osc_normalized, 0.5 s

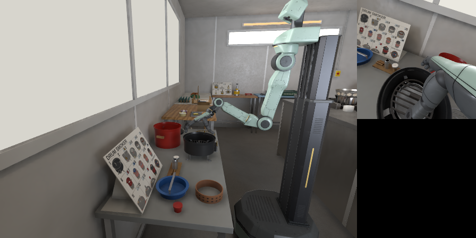R 591 96 172, 0 33 -95, 100 5 2, 115, tips 19 -40 129, 27 152 130, 5 151 132, -16 151 128. Base. Camera 485 1312 597, 20 -95 -25, -98 -20 0

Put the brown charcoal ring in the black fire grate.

[-0.129, 0.597, 0.003, 0.021, -0.165, -0.333, -1.00, -0.001, 0.025, 0.023, -0.001, -0.039, 0.032, 0.000, -0.022, 0.018, 0.001, -0.024, 0.021, 0.000, 0.000, 0.000]
